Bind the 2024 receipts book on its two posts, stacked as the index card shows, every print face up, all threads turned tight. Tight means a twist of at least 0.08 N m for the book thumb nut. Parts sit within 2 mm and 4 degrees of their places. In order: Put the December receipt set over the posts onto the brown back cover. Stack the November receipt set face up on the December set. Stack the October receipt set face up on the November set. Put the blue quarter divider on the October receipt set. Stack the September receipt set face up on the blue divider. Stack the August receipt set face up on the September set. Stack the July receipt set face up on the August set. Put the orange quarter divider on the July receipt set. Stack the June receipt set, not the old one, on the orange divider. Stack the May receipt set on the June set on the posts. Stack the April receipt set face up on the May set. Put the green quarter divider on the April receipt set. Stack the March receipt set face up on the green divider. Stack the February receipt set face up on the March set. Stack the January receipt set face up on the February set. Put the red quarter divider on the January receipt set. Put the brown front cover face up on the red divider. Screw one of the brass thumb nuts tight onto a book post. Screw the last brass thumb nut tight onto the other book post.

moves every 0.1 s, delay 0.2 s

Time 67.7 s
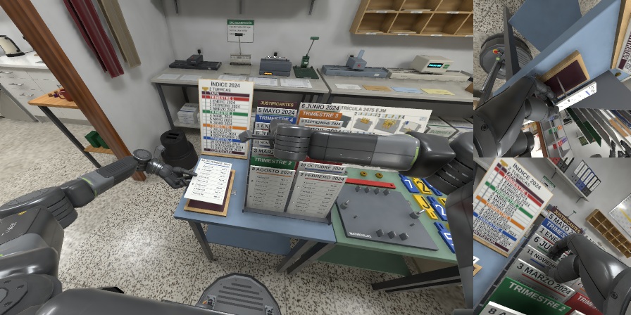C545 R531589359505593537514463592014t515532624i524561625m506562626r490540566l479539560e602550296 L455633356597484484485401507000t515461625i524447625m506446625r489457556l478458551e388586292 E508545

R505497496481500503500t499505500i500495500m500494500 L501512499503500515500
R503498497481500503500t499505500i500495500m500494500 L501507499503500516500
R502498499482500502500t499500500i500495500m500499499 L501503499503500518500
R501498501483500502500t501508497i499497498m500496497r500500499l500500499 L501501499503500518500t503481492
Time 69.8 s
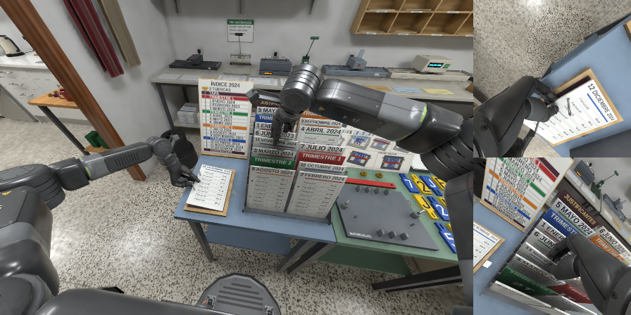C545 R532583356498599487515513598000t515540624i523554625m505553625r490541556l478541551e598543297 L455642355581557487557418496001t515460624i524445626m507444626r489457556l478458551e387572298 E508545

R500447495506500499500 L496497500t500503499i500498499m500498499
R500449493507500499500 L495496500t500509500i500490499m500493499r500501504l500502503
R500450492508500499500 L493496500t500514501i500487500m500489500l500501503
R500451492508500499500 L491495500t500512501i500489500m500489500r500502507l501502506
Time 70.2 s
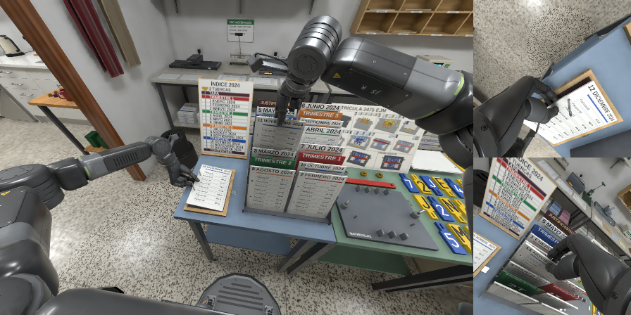C545 R532563356499600494515506599000t515540624i523554625m505553625r490543556l478541551e596533296 L454641356581557487557418496006t515462624i523442626m507441626r489457556l478458551e386572297 E508545

R500451491508500499500 L488492501r500501504l501501503
R501455490505501501500 L485485501501501500500t500503500r500500504
R502462488501502503500 L483476502503503498500m500500499r500500502l500500502
R503476487495504507500 L488466501506507495500r500500502
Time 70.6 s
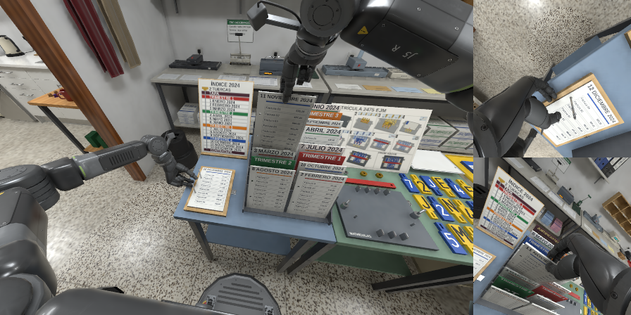C545 R532543354501600506515494599000t515540624i523554625m505553625r490543556l478541551e595523293 L450640356581557487557418496031t515476625i524429626m507429626r490459562l478460556e385571296 E508545

R502491487489505510500 L497458500510511492500r500500502
R495507491486506511500e496502504 L503455499512513491500l501500502e489486489
R487517496485506511500t501520492e492502506 L506456499512514490500r500501501
R480523500485506512500e489506509 L510459499512514490500
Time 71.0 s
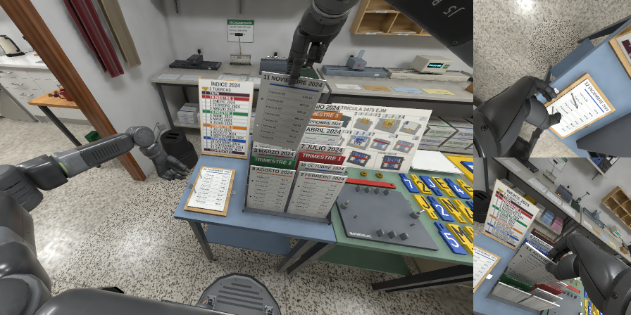C545 R532533349492600500520501598000t515540624i523554625m505553625r490543556l478541551e595519292 L446627357583553484551415485032t515477624i524429626m507429625r490459565l478460558e381567292 E508545

R478525501485506512500 L514463498512513490500
R477525501486506512500 L517465497512513490500
R477525501486506512500 L519466496512513490500
R478526501486505512500 L520466496512514490500
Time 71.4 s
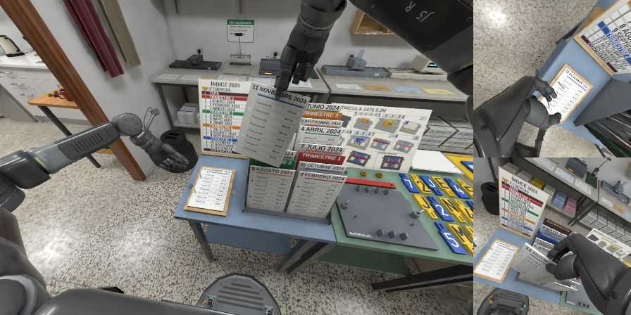C545 R524542348476595481526525593000t515540624i523554625m505553625r490543556l478541551e591522295 L449611357586545476534414462033t515477624i524429626m507429625r490460566l479460559e377563289 E508545

R478526501486505512500 L520466496512514490500
R479525501486506511500 L520466497512513489500
R479523501487506510500 L520467497512513489500
R483519500490504509500t501521491m501493497 L520467497512513490500
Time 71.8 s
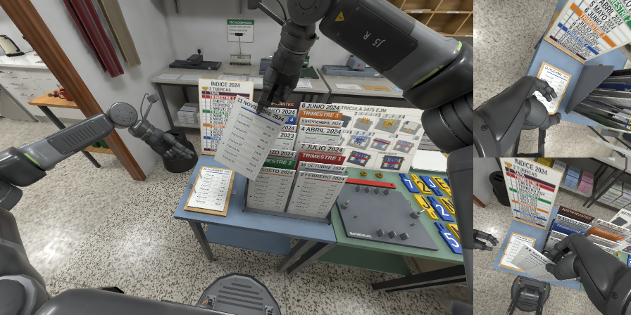C545 R514552348459584465527548584000t515540624i523554625m505553625r490543556l478541551e586530300 L457597355586537466513419443033t515477624i524429626m507429625r490460566l479460559e377563289 E508545

R487514499493503507500 L520466496512513490500e506497509
R495507499496502504500 L520466496512513490500
R499502499 L519468496511512490500
L516474497509510492500
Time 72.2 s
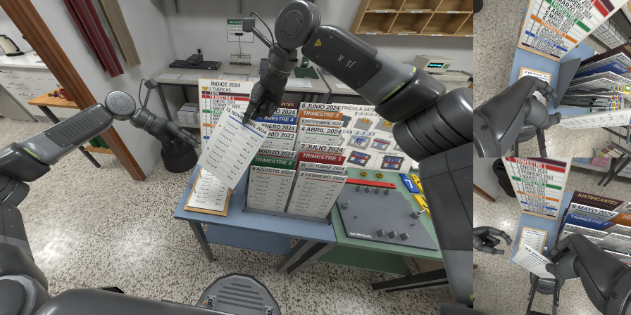C545 R506560349447572456525563574000t515539624i523554625m507553625r490543556l478541551e583537303 L464584354584532456490429430033t515477624i524429626m507429625r490460566l479460559e379563291 E508545

L512481498507508494500
L507489498
hold
hold
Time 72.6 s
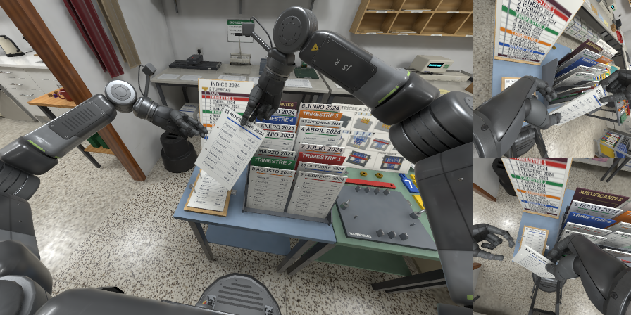C545 R505561349446571456525564572000t515539624i523554625m507553625r490543556l478541551e583538304 L470574353581529449473440424033t515477624i524429626m507429625r490460566l479460559e382563294 E508545

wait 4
L501499498
hold
hold
Rt502521491
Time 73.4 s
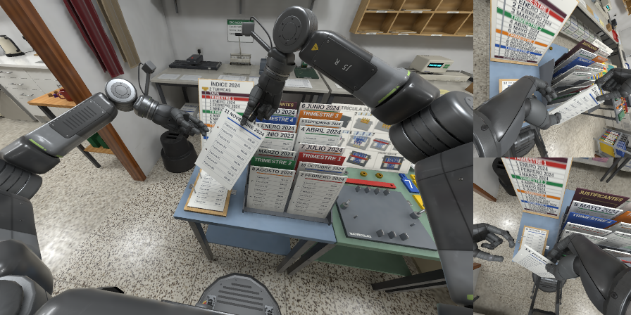C545 R505561349446571456525564573000t515539624i523554625m507553625r490543556l478541551e583538303 L471573353580528448471442424033t515477624i524429626m507429625r490460566l479460559e382563295 E508545

hold
L505501498t500495500i500506500m500504501
L511504496500501498500
L516506493500502497500t500495500i500506500m500505500
L518505492t500495500i500506500m500506500
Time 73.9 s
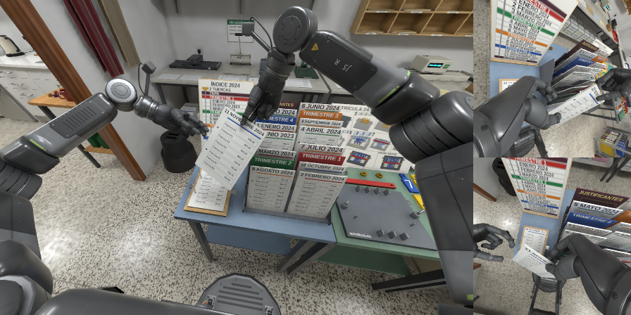C545 R505561349446571456525564573000t515539624i523554625m507553625r490543556l478541551e583538303 L471573353580528448471442424031t515476624i524430626m507430625r490460566l479460559e382563295 E508545

L515504492500501499500t500496500i500506500m500506500
L512503493t500496500i500506500m500505500
L509502493t500496500i500506500m500506500
Lt500495500i500506500m500506500
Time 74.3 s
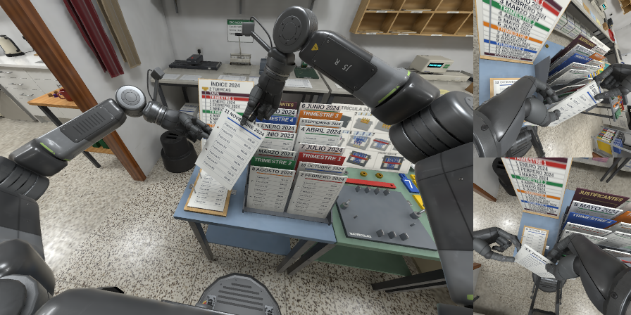C545 R505561349446571456525564573000t515539624i523554625m507553625r490543556l478541551e583538303 L477575350580526446467443425016t515469624i524439626m507437626r490460566l479460559e383565296 E508545

L503499497t500495500i500507500m500506500
Lt500495500m500506500
Lt500495500i500504499m500505500
Lt501496498i499505498m499502498
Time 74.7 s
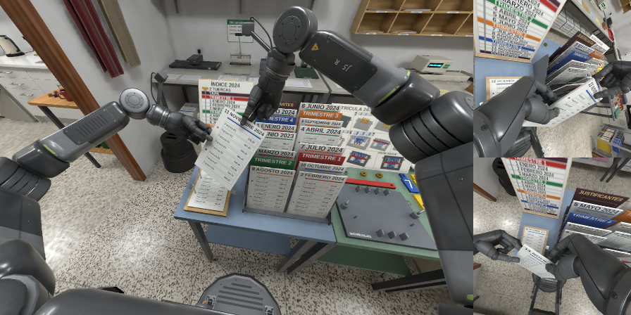C545 R505561349446571456525564573000t515539624i523554625m507553625r490543556l478541551e583538304 L479576349580526446467443425004t515464625i524446626m507444626r490460566l479460559e383566296 E508545

Lt501489496i498507497m499504497r500499498l500500498
R501499498t502516494i499493497m499494498 Lt502483493i497509496m499506496r500500497
Rt501506498i500498499m499498499 Lt502482493i497509496l501500497
R500500498t500499500i500501500m500501500 L500500498i498510497m500507497r500500497
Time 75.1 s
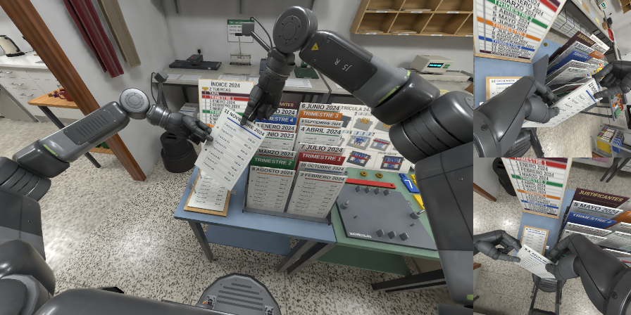C545 R505561349446571456525564573000t515539624i523553625m507553625r490543556l478541551e583538303 L480576349580526446467443425000t515463624i524448626m506447625r490460565l479460559e383566296 E508545

R500500498t500499500i499501500 L499502497i498510496r500500497l501499498
Rt500499500i499502500m501502500 L497503496t502484494l500500498
R503496500t500499500i500503500m500502500 L496505495r500500497l500500498
R507492502t500495499i500506500m500507499r500499501l500499501 L494507494
